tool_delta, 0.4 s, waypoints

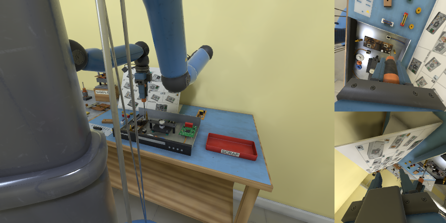R 36 194 896, -68 60 43, 12 66 -74, 50. L -123 269 772, 0 100 0, 22 0 98, 30. Base. Camera 436, 0 43 90, 100 -1 0

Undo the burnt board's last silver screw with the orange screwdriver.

R500500500 L501499500500500599471 B500500500
